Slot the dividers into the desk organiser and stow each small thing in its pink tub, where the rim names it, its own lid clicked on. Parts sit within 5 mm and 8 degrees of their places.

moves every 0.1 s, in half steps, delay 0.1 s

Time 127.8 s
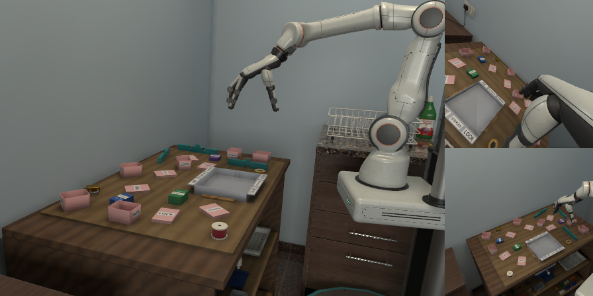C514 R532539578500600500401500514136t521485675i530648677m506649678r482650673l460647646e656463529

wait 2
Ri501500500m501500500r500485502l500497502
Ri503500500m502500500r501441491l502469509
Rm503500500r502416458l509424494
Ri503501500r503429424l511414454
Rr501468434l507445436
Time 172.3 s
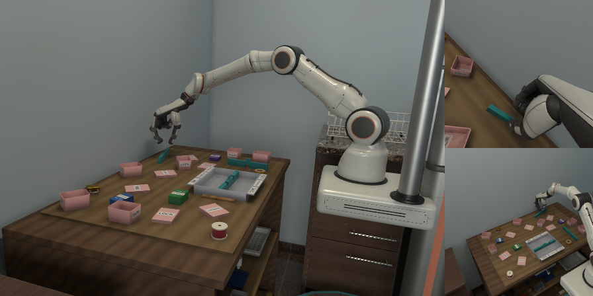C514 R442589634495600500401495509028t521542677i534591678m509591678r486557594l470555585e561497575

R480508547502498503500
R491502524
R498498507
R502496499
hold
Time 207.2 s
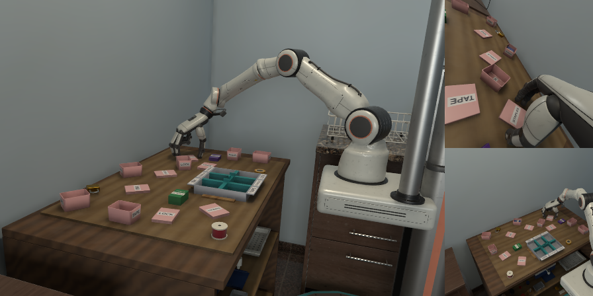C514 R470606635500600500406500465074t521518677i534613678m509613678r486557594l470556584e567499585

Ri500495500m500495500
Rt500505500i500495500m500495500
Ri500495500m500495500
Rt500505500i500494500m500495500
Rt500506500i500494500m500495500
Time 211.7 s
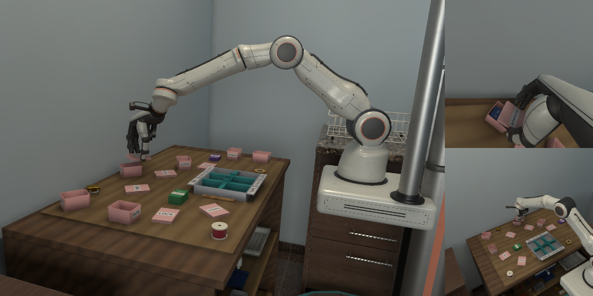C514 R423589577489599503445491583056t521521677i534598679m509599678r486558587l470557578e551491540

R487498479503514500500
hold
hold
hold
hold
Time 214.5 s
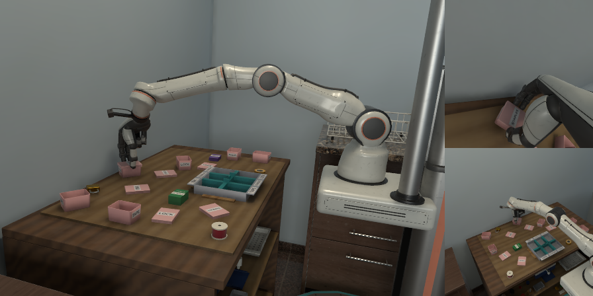C514 R417596576500600500451500587056t521521677i534598679m509599678r486558587l470557578e539512539

R505500496t500498500i500503500m500503500
R503500500t500497500i500503500m500503500
R503502500i500508500m500509500r500500503l500500502
Rt500501500i500509499l500498503
R503500500t500503500r500499504l501498504
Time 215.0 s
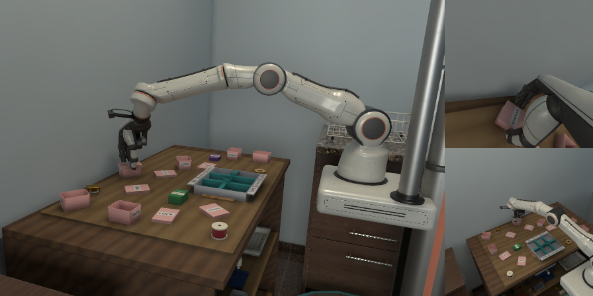C514 R417597575500600500451500587065t521517677i534603679m509604678r486558587l470557579e539511539

Rt500505500r500500503l501499503
Rt500504500i499500500r500500503l501500503
Rt500503500i500499500r499500503
hold
hold
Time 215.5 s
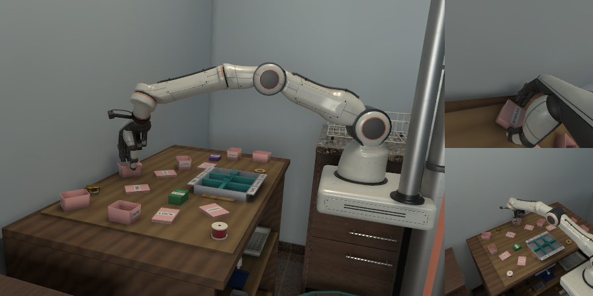C514 R417597575500600500451500587066t522522677i534610678m509609678r486557593l470555584e539511539

Rt500502500i500499500m500498500
Rt500505500i500495500m500495500
Rt500505500m500495500
Rt500505500i500495500m500495500
Rt499500500i500495500m500499500
Rt500511498i499495499m500494498r500500499l500500499
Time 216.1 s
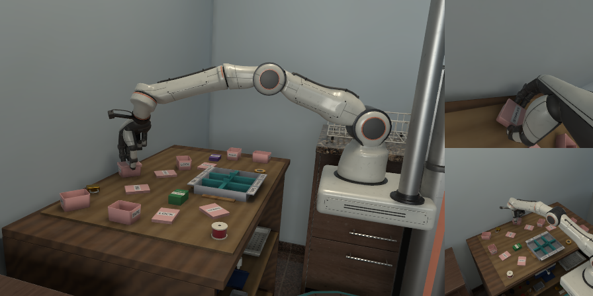C514 R417597575500600500451500587057t522526677i534605678m509605678r486557594l470555584e539511539

Rt502527494i498489498m500488496r500500496l500501497
Rt504542488i498483496m499481494l501501496
Ri498481496m499481494r500500496l501501496
R503504500t504541488i498479495m499479493r500500496l501501496
R503514500r500501496
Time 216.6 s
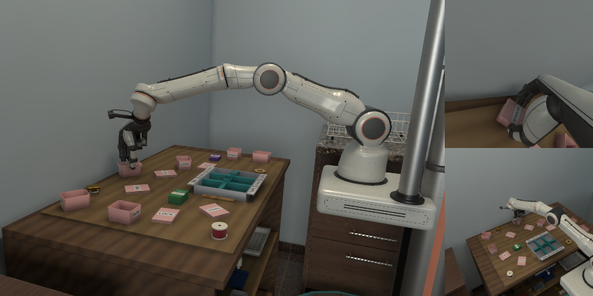C514 R417597575500600500451500587053t522529676i534604678m509604678r486557590l470556580e539511539

R503520500r500501496l501501497
R503526500r500501496l500501497
R504528502
Rt504541488m500480494r500501496l500501497
R506516501
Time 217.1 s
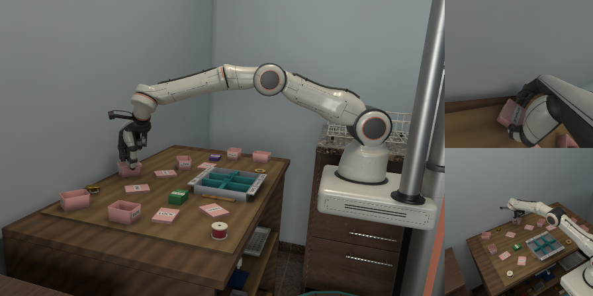C514 R417598575499600500450499587053t521528676i533603677m509603677r486558583l469558575e539512539

R504504499
R504502499r499502498l500501498
hold
hold
hold
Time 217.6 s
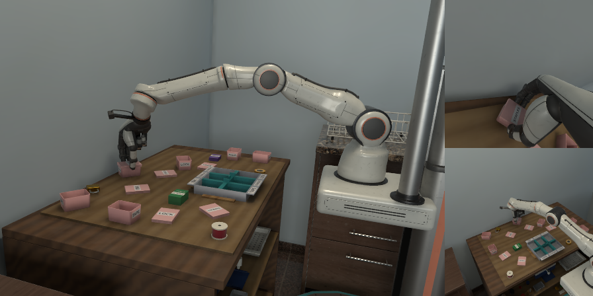C514 R417597575500600500451500587053t521529676i533603677m509603677r485560580l469559572e539512539

R503500500t503539489i498481496m499481494r500501499
R503486500t503537491i498482497m499482495
R503470500t503535491i498483497m499483495
R503460500t503534491
R504462502t503533492i499483496
R503478500
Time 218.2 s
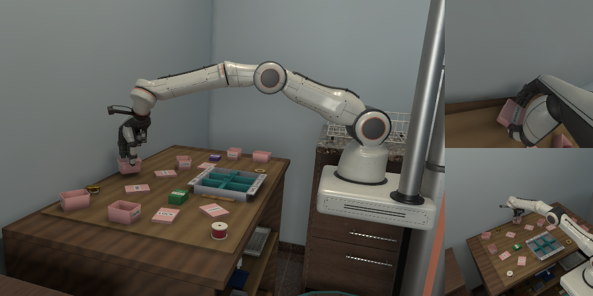C514 R417593575500600500451500587053t521529676i533603678m509603678r486561579l469559572e540510539

R503492500i499484496m499483495
Rt503533492m499484495
Rt503533492i498485497
R504494502
R508478501
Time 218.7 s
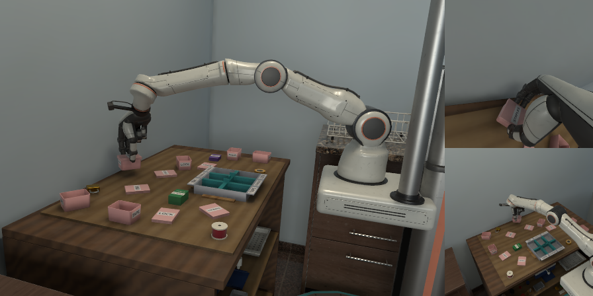C514 R417590575500600500451500587053t521528676i534603678m508603678r486561579l469560572e540509539

R518462504500504500500
R547458510500512500500
R579468516500518500500
R600478521500522500500
R608490522500526497500
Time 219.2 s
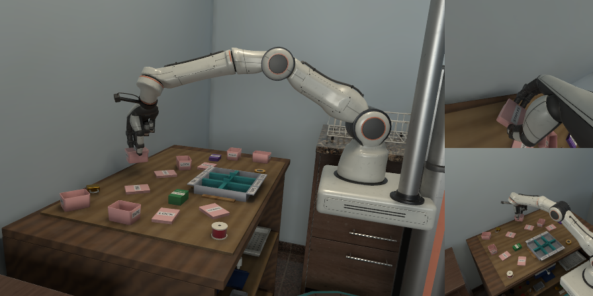C514 R426583576500600500457499590053t522528676i534603678m508603678r486561579l469560572e547497539

R608498522500526497500
R608500522499526496500
R612500524499528496500
R611500523499528496500t502532493
R608500522500526497500
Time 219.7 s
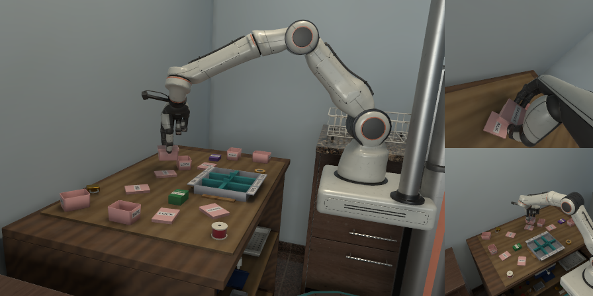C514 R456582582499600500481500598053t521528676i534603678m508603678r486561579l469559572e564478539

R608500522500528497500
R608500522501528494500
R608498522501526494500
R610498521499526496500
R610500521499528496500
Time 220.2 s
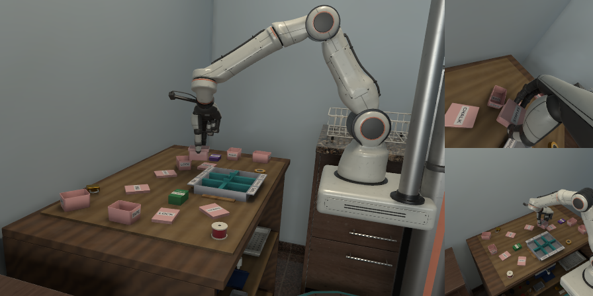C514 R485582588499600501506500600053t521528677i534603678m508603678r486561579l469559572e579467539

R607502524500526497500
R600500521500524497500
R587502518500522497500
R564504513500516497500
R535504507499510496500
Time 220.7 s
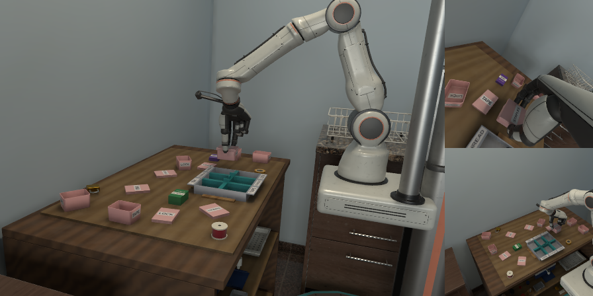C514 R512582593499600500528500596053t521528677i534603678m508603678r486561579l469559572e593461539

R511500502
hold
hold
hold
hold
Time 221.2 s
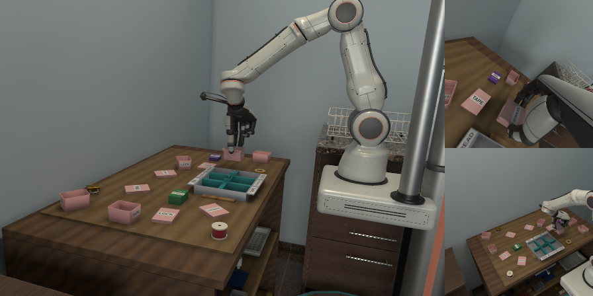C514 R517583594501600500533500595053t521528677i534603678m508603678r486561579l469559572e594461539

R498510494500498500500
R497524490
R501540492
R502548496
R502544499
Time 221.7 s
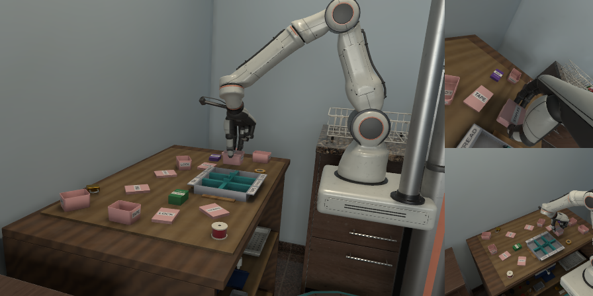C514 R516586592501600500532500595053t521528677i534603678m508603678r486561579l469559572e591462539

R500536500
R502522499
R502508496
R500498493
R498498491
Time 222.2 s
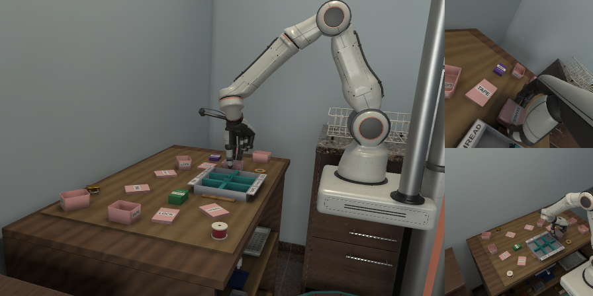C514 R516597592501600500532500595053t521528677i534603678m508603678r486561579l469559572e586464540

R497498490
R497498490
R500498493
hold
R502500499498500501500
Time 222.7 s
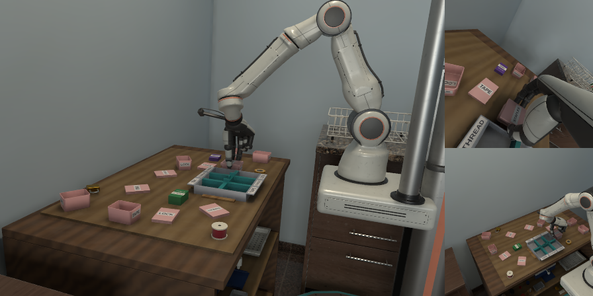C514 R515596590501600500532499595053t521529677i534603678m508603678r486561579l469559572e585464540

hold
Rt501528493i498486497m500485496
R502498503t501523495i499488498m501488497
R505498511t501519496i499490498m501490497
R507498517t500517497i499491499m500491498
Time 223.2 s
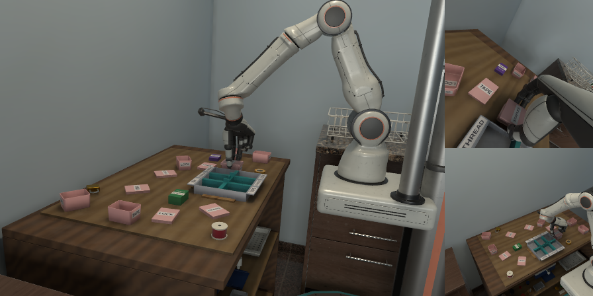C514 R515596590501600500532500595054t521528677i533603678m509603678r486561579l469560572e586464540

R510498520t500515498i499492499m500492498
R508498521t500514498i499493499
R507498517t501513498i499494499m500493498
R504488509
R502476503t502513498i499495499
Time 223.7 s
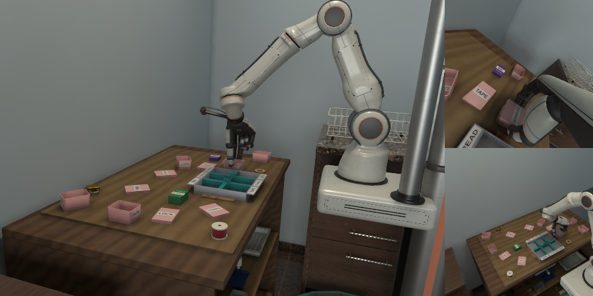C514 R517596595501600499532500595055t520527677i533603678m510603678r486561579l469559572e587464541

R503466500t501512498m499494498
R503466500t501512498
R503476500
hold
hold
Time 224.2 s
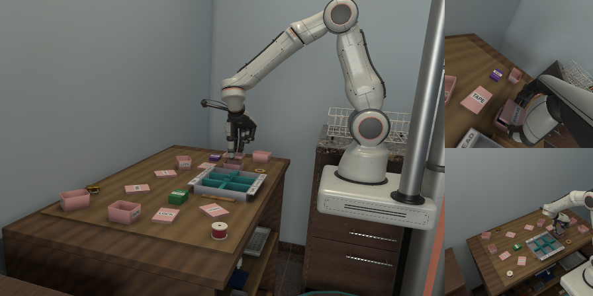C514 R517589595501600500532500595055t521527677i533603678m509603678r486561579l469559572e591462540

R500500500t501511499
hold
hold
hold
R502500499
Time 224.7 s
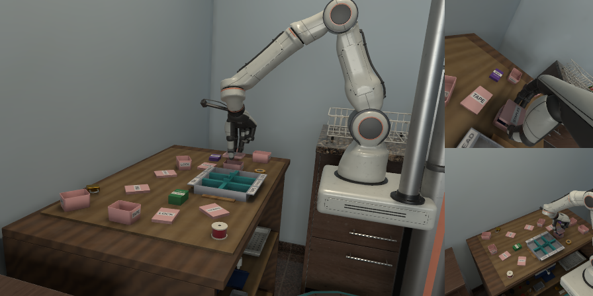C514 R517589595501600500532500595055t521527677i533603678m509603677r486561579l469559572e591462540

hold
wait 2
R501498502497500500500i500496499m500495499
R500498503494498499500t501510498
R500498503493498498500
R500500503493498498500m500495499
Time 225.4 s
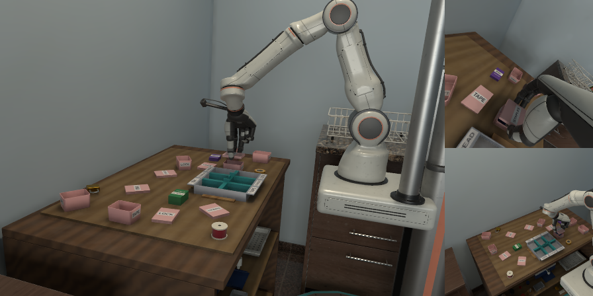C514 R517589595501600497531502595055t521527677i533603678m509603678r486561579l469559572e591462541

R500500503492498499500t500509499
R500498503492498499500
R500498503493500498500
R500500503493500498500
hold
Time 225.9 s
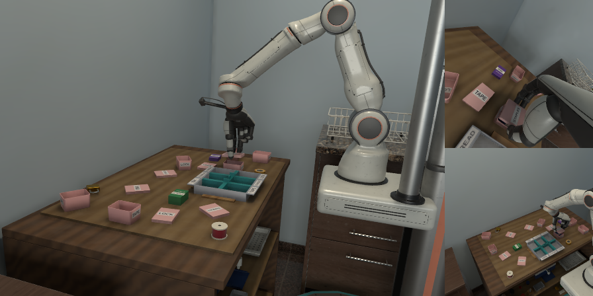C514 R516589596504599490530508595055t521527677i533603678m509603678r486561579l469560572e590462542

hold
hold
hold
R504512502
R502526503
R502526503
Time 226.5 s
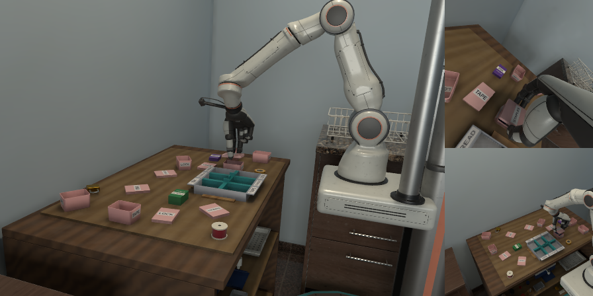C514 R517591596504599489530510595055t521527677i533603678m509603678r486561579l469559572e589463543

R503518500
R505510494500500500500
R508504487503500500500
R509502488510500503500
R507504492516500505500
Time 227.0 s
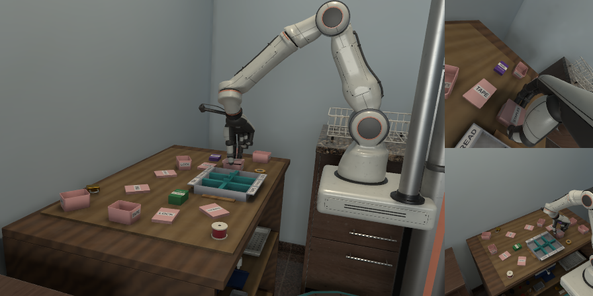C514 R517596595504599489530509595055t521527677i533603678m509603678r486561579l469559572e587464543

R502508496515500507500
R500508500510500503500
hold
hold
R503502500t501513498i499495499m500494498r500500501l501499501
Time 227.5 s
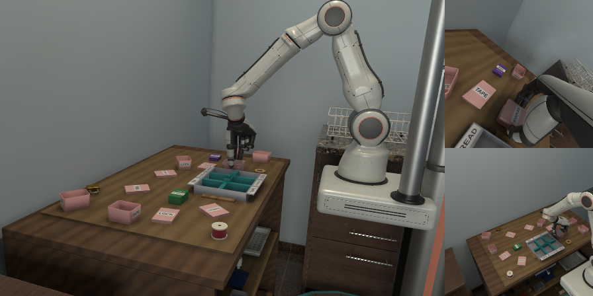C514 R517597594501600500530500595055t521526677i533603678m509603678r486561579l469559572e587464541

Rt502526495i499489498m500488496r500499503l501499503
R503510500t504540490i498482497m499482494
R503518500t504543488i498481496m499480493r500501500l500500501
R503522500i498481496l500501499
R503528500m499481495r500501498
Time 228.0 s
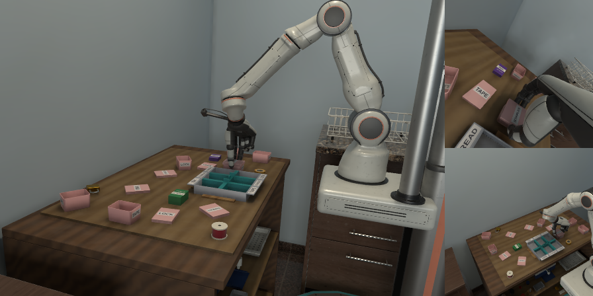C514 R517598594501600500530500595053t521528676i533602678m509602677r486560582l469558574e586464541

R503526500l501500499
R503522500r499500498
R503512500
R504500499
R503500500
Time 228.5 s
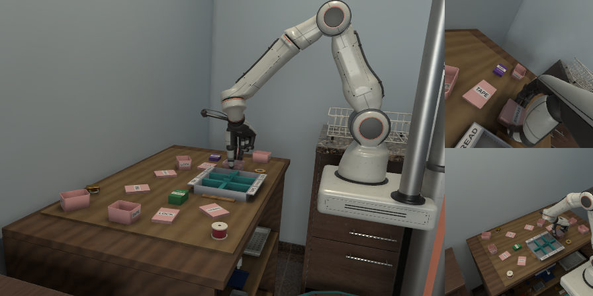C514 R517598594501600500530500595053t521528677i533602678m508602677r485561580l469559572e586464541

R503502500
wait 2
Rt503536491i499484496m500484495r500501499l500501500
R502498499500500500500t502529493i499487497m500487496
R502484499t502525495i500489498m500489497
R502466499t502523496i500491499m500490498
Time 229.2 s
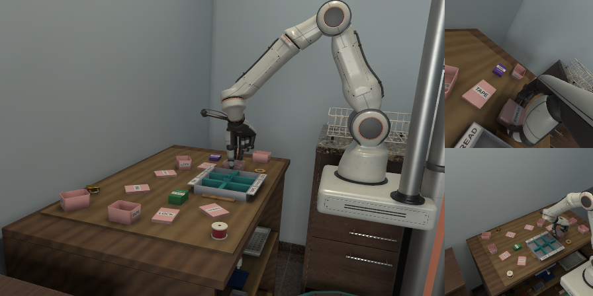C514 R517597594501600500530499595054t521528677i533602678m509602677r485561579l468560572e586464541

R502442496t501520497m500491498
R505430486t501519497i499492499
R508440457t501518497i499492498m500491497
R513464426t501517497
R514482408499502498500
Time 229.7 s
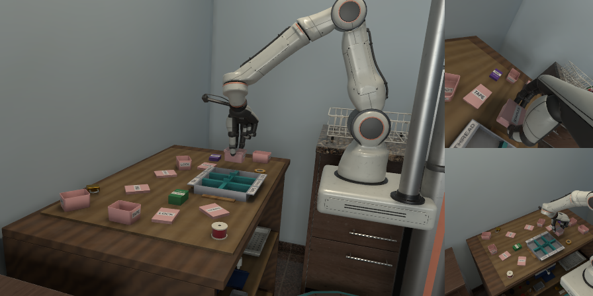C514 R518583588501600500530499595054t521527677i534603678m509603678r485561579l468560572e596460538

R513494406t501516497i499493499m499492498
R515500405
R516500407497502500500
R514500408
R515502412t501515498
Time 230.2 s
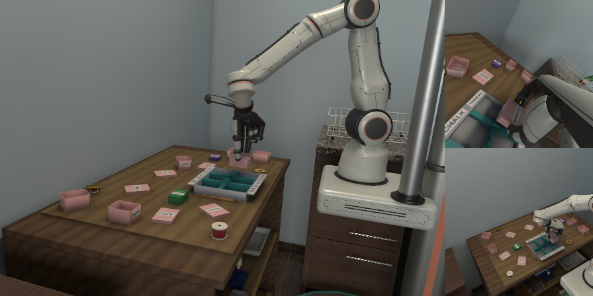C514 R521581564501600501531499595055t521527677i533603678m509603678r485561579l468560572e601458532

R512504429
R510506446
R504504472
hold
R501500502
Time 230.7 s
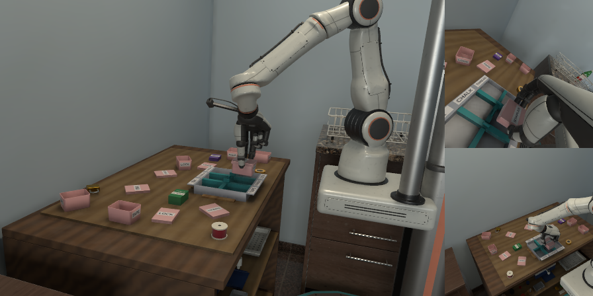C514 R524582547501600501532499595055t521527677i533603678m508603678r485561579l468560572e601458528

R501500502497500500500
R500502500
R497514500500500497500
R494530499504500495500
R494546499
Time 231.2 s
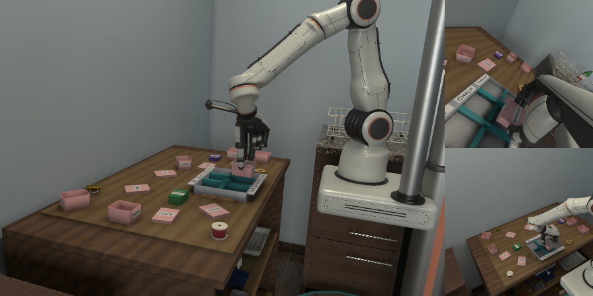C514 R523584547502600500532500595055t521527677i533603678m508603678r485561579l468560572e600459528

R498550501
R502538503
R504522502
R503514500
R500510500
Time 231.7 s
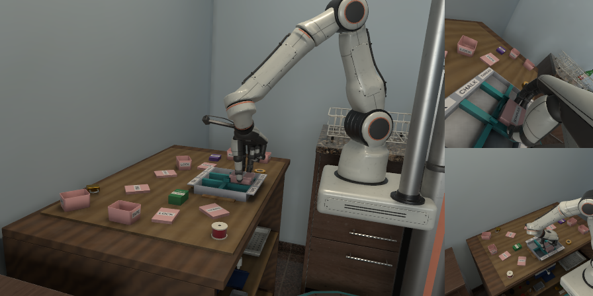C514 R523595547504600501532498595055t521527677i533603678m508603678r485561579l468560572e591462526

R501504502
hold
R503498500
hold
Rt501512498i500495499m500494498
Rt500504500i500498500m500498500
Rt500499500i500501500m500501500
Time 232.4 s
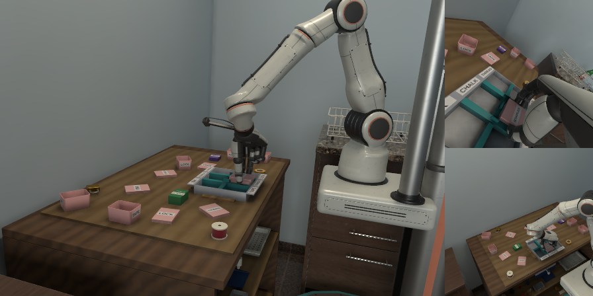C514 R523596547503600501532498595055t521527677i533603678m509603678r485561579l468560572e590462526

Rt500499500i500501500m500501500
Rt500499500i500502500m500502500
Rt500498500i500503500m500502500
Rt500496500i500504500m500504500
hold
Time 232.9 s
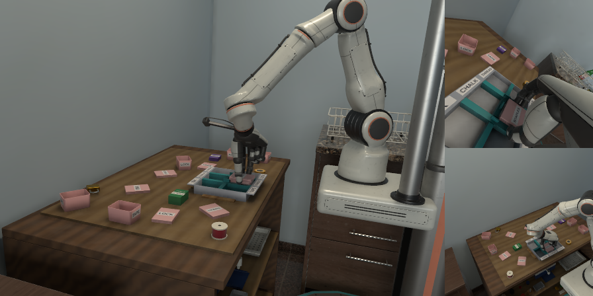C514 R523596547503600501532498595060t521524677i533605678m509605678r485561579l468560572e590462526

Rt500499500i500502500r500499502l500500503
Rt500502500m500501500r500497509l501497507
Rr500498506l502496509
R501498502r500498509l501498505
R501494502r500498507l501500502
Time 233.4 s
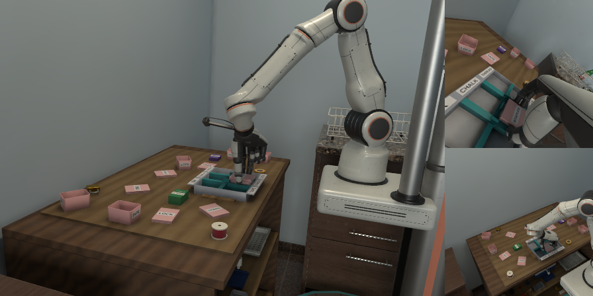C514 R523596547503600501532498595064t521523677i533609678m509609678r486559586l469557579e590462526

R500478503r500498505l501500502
R492464506r500500503l501500502
R465466520l500500502
R436478535500498500500r500500501l500500502
R418490543498498501500
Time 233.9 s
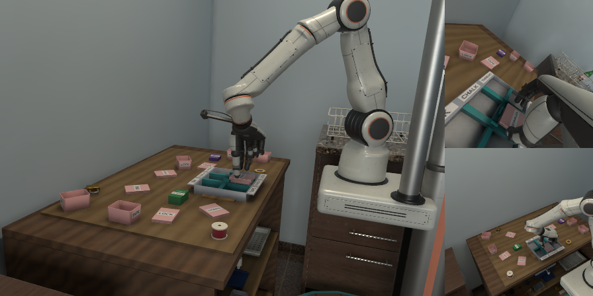C514 R519590549503600501532498595064t521523677i533609678m509609678r486557593l469557582e591461527

R409494549500498503500l501499501
R412498549501498504500l501499501
R415500547
R430504539499498506500
R450508527
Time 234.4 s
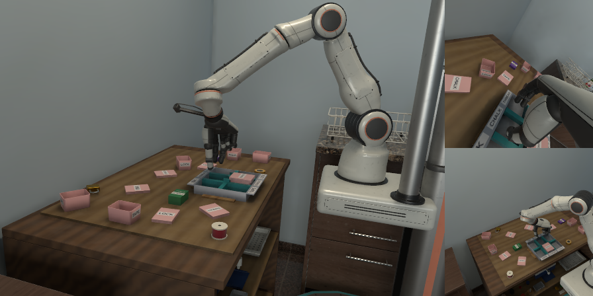C514 R495589561503600500530499595064t521523677i533609678m509609678r486557594l470555584e576469530

R475504513
R494500505
hold
R503498500
hold
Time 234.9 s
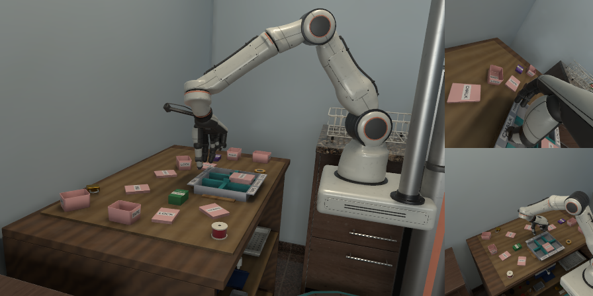C514 R488590565501600500530500595064t521523677i533609678m509609678r486557594l470555584e571472532

B500507500
B500520500
B500534500
B500546500
B500554500
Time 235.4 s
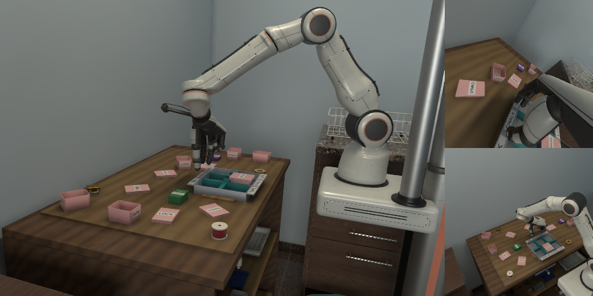C514 R486590560500600499530501596064t521523677i533609678m509609678r486557594l470555584e569471524

B500558500
B501559500
B501557500
B500553500
R503498500 B500543500
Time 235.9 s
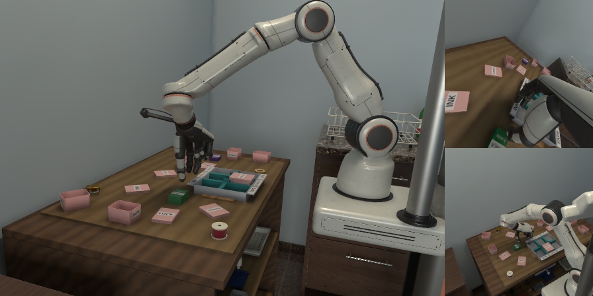C514 R476590531500600500530500596064t521523677i533609678m509609678r486557594l470555584e558472494

B500532500
B500519500
hold
hold
hold
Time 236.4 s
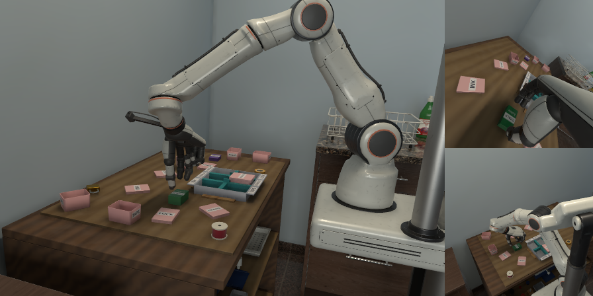C514 R470590514501600500530500595064t521523677i533609678m509609678r486557594l470555584e553472480

hold
hold
hold
hold
R504512502t500496500i500504500m500504500
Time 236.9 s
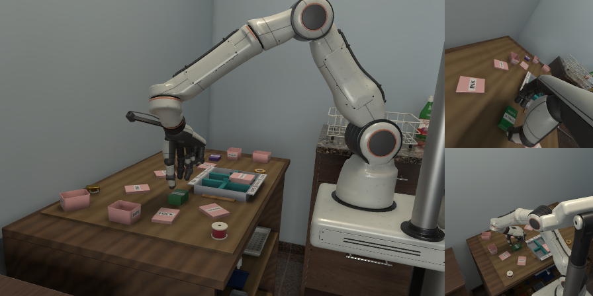C514 R470590514500600500530500595064t521523677i533609678m509609678r486557594l470555584e553472480

R504526505500502500500t500493500i500507500m500507500
R504538505
R504540502m500504500
R504532502
R503518500
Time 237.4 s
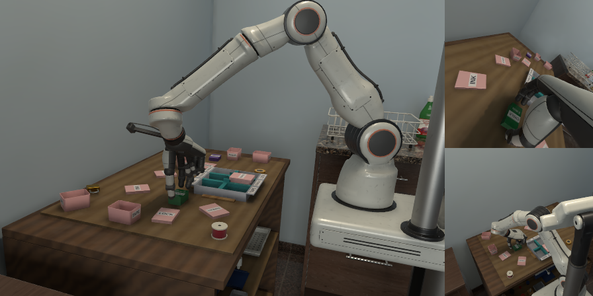C514 R470599514501600500531500595078t521517677i533615678m509616678r486557594l470555584e550474481

R503512500
R503508500
R501504502
hold
hold
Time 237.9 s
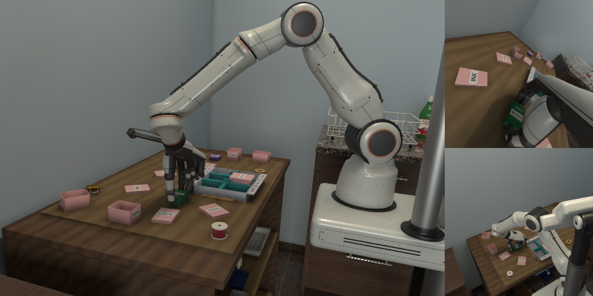C514 R470602515501600500530500595078t521517677i533616678m509616678r486557594l470555584e548476481

hold
Rt500506500i500495500m500495500
hold
Ri500495500m500495500
Rt500504500i500495500m500495500
Rt500504500i500495500m500495500
Ri500495500m500495500
